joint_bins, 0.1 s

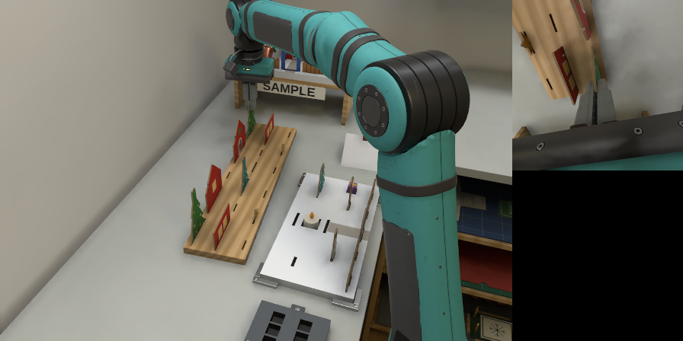R joints 16 16 84 0 80 39, 790 -211 919, 0 0 -100, 82 57 0, 2. Camera -29 444 1497, 62 -51 -60, -64 -77 -1

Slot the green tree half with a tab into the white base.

128 127 122 128 135 128 1
